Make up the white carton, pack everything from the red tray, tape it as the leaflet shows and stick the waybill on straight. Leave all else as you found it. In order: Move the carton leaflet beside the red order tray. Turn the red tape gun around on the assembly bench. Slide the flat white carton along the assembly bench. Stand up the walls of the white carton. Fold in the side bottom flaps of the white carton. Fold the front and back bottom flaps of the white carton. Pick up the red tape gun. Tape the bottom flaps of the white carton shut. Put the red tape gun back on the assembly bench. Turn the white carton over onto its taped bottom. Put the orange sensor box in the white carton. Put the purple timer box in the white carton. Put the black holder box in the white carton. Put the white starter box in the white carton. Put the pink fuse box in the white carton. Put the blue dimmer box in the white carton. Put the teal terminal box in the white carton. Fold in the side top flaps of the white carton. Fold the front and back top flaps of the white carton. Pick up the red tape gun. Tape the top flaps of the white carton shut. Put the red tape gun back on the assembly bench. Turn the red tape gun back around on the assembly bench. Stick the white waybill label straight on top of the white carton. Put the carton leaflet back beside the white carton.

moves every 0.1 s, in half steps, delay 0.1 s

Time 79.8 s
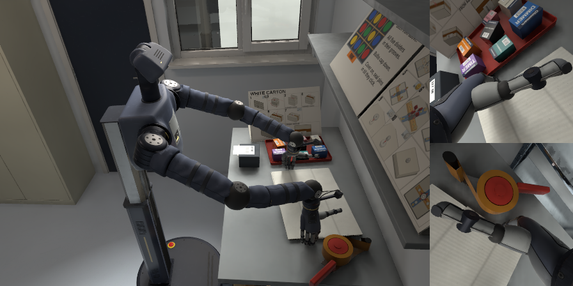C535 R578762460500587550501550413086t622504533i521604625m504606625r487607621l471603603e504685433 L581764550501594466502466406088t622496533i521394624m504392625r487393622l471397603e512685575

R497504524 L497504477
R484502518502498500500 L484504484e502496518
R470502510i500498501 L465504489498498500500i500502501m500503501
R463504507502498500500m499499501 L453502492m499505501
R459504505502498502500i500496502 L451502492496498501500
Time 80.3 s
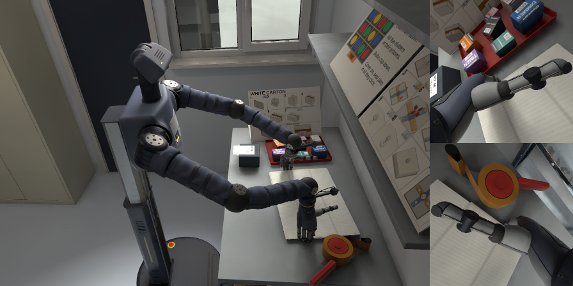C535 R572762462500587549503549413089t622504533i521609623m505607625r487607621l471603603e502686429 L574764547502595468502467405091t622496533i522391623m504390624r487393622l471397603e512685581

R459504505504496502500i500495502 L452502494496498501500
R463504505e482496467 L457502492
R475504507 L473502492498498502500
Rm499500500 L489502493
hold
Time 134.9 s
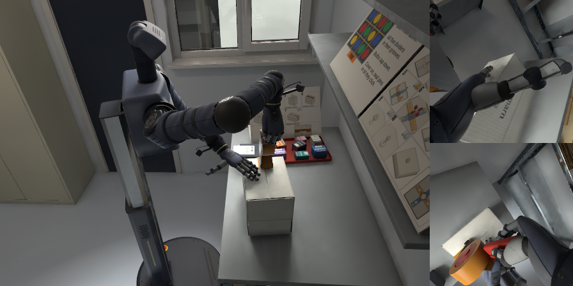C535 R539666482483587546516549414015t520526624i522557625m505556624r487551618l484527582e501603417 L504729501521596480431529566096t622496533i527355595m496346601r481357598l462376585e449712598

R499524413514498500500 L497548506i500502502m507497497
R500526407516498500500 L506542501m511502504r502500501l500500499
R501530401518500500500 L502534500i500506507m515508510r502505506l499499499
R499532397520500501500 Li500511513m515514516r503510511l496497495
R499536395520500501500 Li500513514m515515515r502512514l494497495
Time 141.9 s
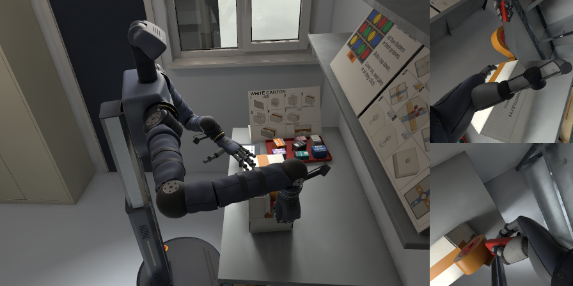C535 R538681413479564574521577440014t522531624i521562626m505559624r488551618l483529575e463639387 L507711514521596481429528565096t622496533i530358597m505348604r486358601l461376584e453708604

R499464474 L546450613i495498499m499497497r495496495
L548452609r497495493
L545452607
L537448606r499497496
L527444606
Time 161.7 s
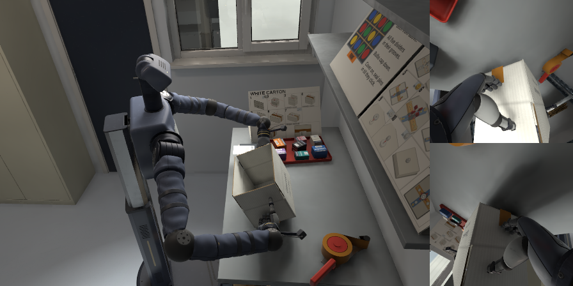C535 R539736461507488599492599513090t515495624i522599625m504601624r487599622l472599605e464690390 L546736537487488402511401511089t515505625i521402625m504401625r488401621l472401605e482703620

R510548515504500535500m500495502e526564530 L511546479502502533500
R506542515506500519500m500495502e517552526 L503540480497502520500
R502530514507500507500i500499500 L498526482m500500502
R500514516 L494518483i500498500
Li501494499
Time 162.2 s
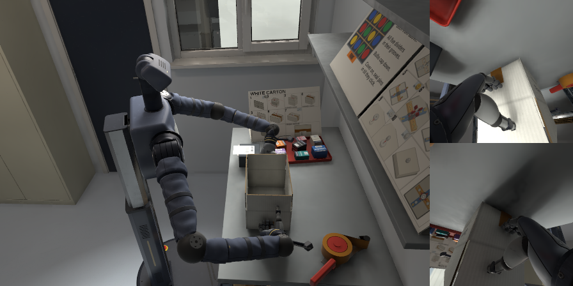C535 R540745461508490599475596512085t515495624i521596626m504594626r487599622l472599605e468699395 L548745537488489401527404507083t515505625i520409626m504404626r488401621l472401605e487704611

Rm501503501 Li501492499
Ri500505500m501505501 Li501492498m500491500
R500500512m501506501 L498500488t500503500i501491499m500486500r500497500l500498499
R499496494i500506499m501507500 L499496508t500507499i501490498m500479499r500492500l500494497
R495490473i500506498m501507500 L498490530i500495499m500476499r500494500
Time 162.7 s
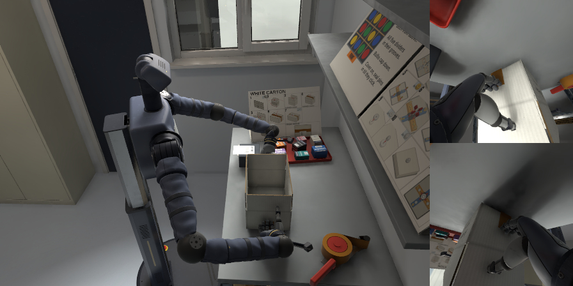C535 R540745461508490599475596512086t515495624i521598626m504593626r487599622l472599605e467699395 L548745537488489401527404508091t515507624i521397625m505405626r487399621l472400605e486704611

R493464459i500500499 L499464542m500488498r500496500
R493436459i500498500m500500499 L499434540498498500500m500504500
R496410471m499499499 L500410528t500501500m500509501
R496398483e495408475 L500398518
R499398492e492428483 L501400510e502454531
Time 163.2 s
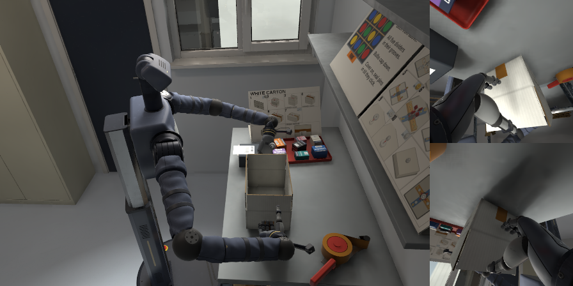C535 R539730452509487599476596514089t515495624i521599625m504599625r487599622l472599605e465682389 L548730545489487401527404510096t515512623i521394624m504392625r487393621l472396602e484698621

R501410494e481480491 L501410510e503454525
R499416492e474524499 L501416508
R499418492501496494500 L492418517501504496500
R502416498497490479500 L477416541504512486500
R505430509492482467500 L459430567507520477500
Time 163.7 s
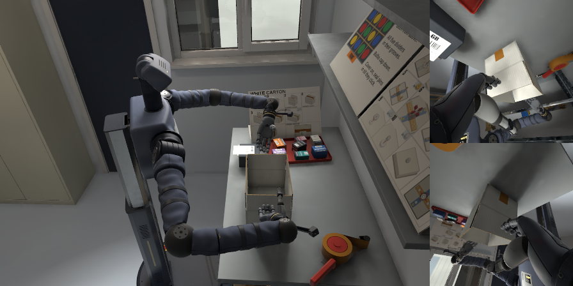C535 R539705450505488599481597512089t515495624i521599625m504599625r487599622l472599605e461681388 L546704550485489402523403507096t515512623i521394624m504393626r487393621l472396602e483687628

R508458519490476454500 L443458585510528469500
R509480521489472448500 L433480594511532463500
R511488522487472446500 L431488596511532461500
R511490522487472446500 L429488594513532461500e440476555
R509488523487472446500 L428488592513534461500e435474552
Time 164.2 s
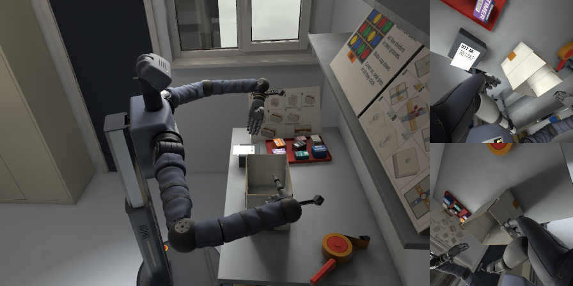C535 R541698455480502598520598502089t515495624i521599625m504599625r487599622l472599605e466674388 L530698572461506408494400496096t515512623i521394624m504393626r487393621l472396602e469680643

R507488523487474446500 L428488592513534463500
R507486523487474446500 L430486592513534463500
R509488523487472446500 L429486594513532463500
R509488523487472448500 L428486592513532461500
R507488523487472448500 L426488591513532461500
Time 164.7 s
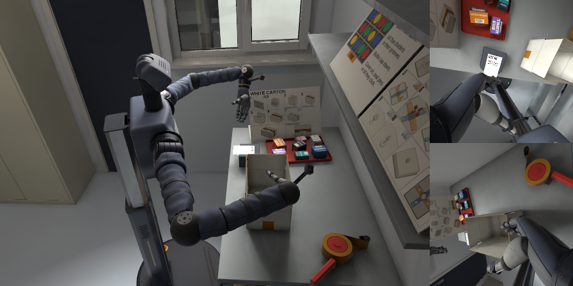C535 R542696461462531587568573503089t515495624i521599625m504599625r487599622l472599605e468667388 L509696600442536427455411492096t515512623i521394624m504393626r487393621l472396602e449675655

R505486523489474446500 L426488591513534463500
R505486525489474446500 L426486591513534463500
R505488525487472446500 L426486591511532463500
R503488523487472446500 L426488591511532463500
R503488525487472446500 L424488591513534461500
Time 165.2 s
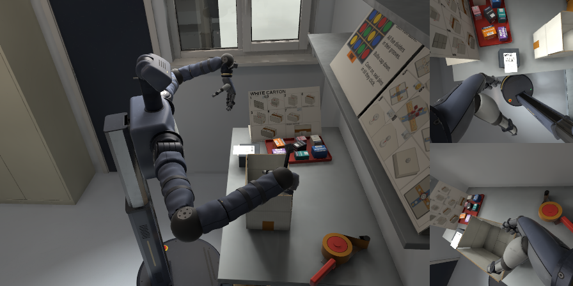C535 R544694467463557573591538516089t515495624i521599625m504599625r487599622l472599605e468666388 L491694623441561448428430499096t515512623i521394624m504393626r487393621l472396602e423670660

R503488525487474446500 L424488591513534461500
R501488524487474446500 L422488591513532463500
R501488522489472448500 L422488591513532463500e392472478
R501490522489472448500 L422488591513532461500e401478471
R503490525487472446500 L422488591513532461500
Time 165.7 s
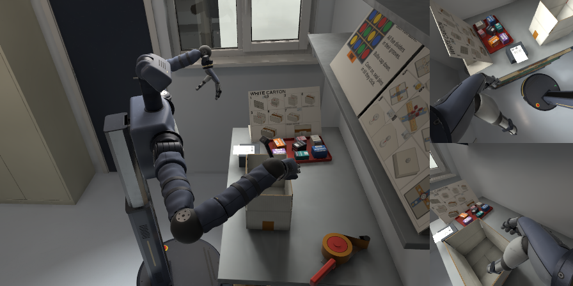C535 R545692473483581556591491541089t515495624i521599625m504599625r487599622l472599605e468667388 L469691651457587475410461519096t515512623i521394624m504393626r487393621l472396602e394662656

R501490524487472446500 L421490593513532463500
R499492522487472446500 L421490593513534463500
R501494522489472448500 L421490593513534461500
R501494522489472448500e500502500 L421492593513532461500
R501492522487472446500e500498500 L420492592515532464500
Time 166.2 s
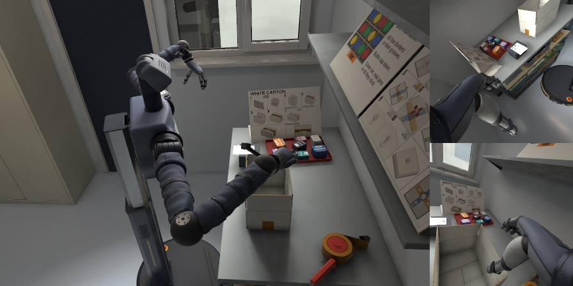C535 R546690478510589545567460563089t515495624i521599625m504599625r487599622l472599605e468669388 L451689674483598492410488541096t515512623i521394624m504393626r487393621l472396602e377661647

R499496520490478456500e498504500 L434494576512526469500
R501496510495490477500e498502498 L467498540506514485500
L493500511502506496500
hold
hold
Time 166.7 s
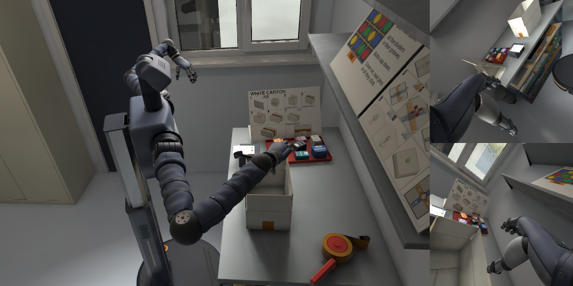C535 R547689481527587542547450573089t515495624i521599625m504599625r487599622l472599605e467669388 L441688687500600500416501554096t515512623i521394624m504393626r487393621l472396602e375663646

hold
L500500500
R498500502 B500500496
B500500489
B500500479
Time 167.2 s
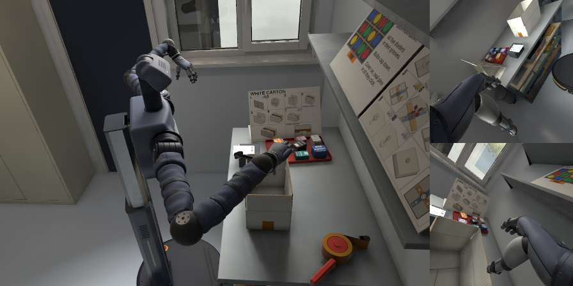C535 R546689480527587542548450572089t515495624i521599625m504599625r487599622l472599605e466669387 L443688687500600500416500555096t515512623i521394624m504393626r487393621l472396602e377663647

R501500496 B500500470
L502498498 B500500461
B500500453
R500500498 L502500498 B500500446
B500500440
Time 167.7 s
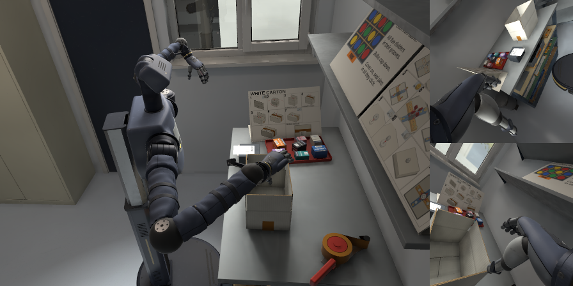C535 R540689463532587538557450565089t515495624i521599625m504599625r487599622l472599605e445670381 L465688682500600500424500565096t515512623i521394624m504393626r487393621l472396602e397663651

B500500433
B500500428
R498500498 B500500424
B500500421
L502500500 B500500418
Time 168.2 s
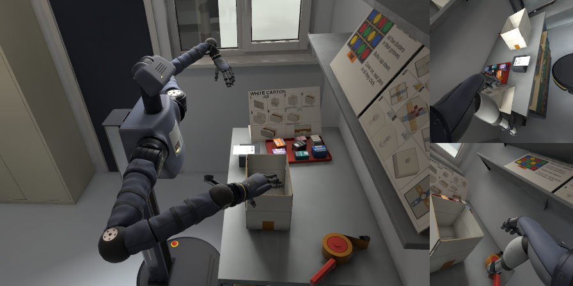C535 R519689429542587527573450546089t515495624i521599625m504599625r487599622l472599605e408671379 L510688661500600500446500584096t515512623i521394624m504393626r487393621l472396602e433663652

B500500416
B500500416
B500500417
B500500419
B500500421
